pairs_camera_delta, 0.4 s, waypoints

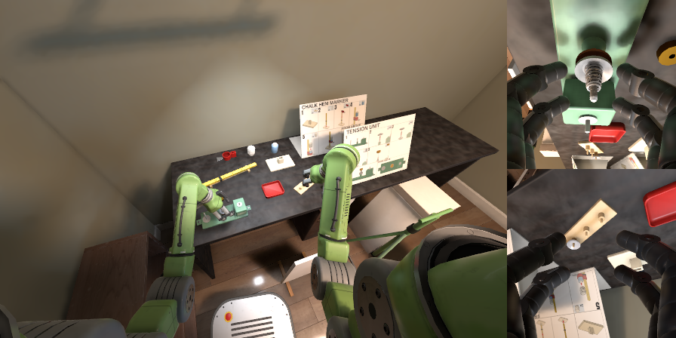R 251 51 733, 5 29 96, -99 -10 8, 44, tips 18 -30 147, 18 30 146, -18 30 146, -18 -30 146. L -121 174 797, 37 48 80, -37 -71 60, 43, tips 18 30 146, 18 -30 146, -18 -29 147, -18 29 146. Base. Head -8 50. Camera 781, 0 -64 -77

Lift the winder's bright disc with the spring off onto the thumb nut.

R: position x=+0 y=+0 z=+0 thumb thumb_x=+0 thumb_y=-1 thumb_z=+0 index index_x=+0 index_y=+0 index_z=+0 middle middle_x=+0 middle_y=+0 middle_z=+0 ring ring_x=+0 ring_y=+0 ring_z=+0 | L: position x=+0 y=+0 z=+1 grip=-15 thumb thumb_x=+0 thumb_y=-7 thumb_z=-1 index index_x=+0 index_y=+8 index_z=-1 middle middle_x=+0 middle_y=+9 middle_z=-2 ring ring_x=+0 ring_y=-8 ring_z=-1 | base forward=+0 left=+0 turn_left=+0.0
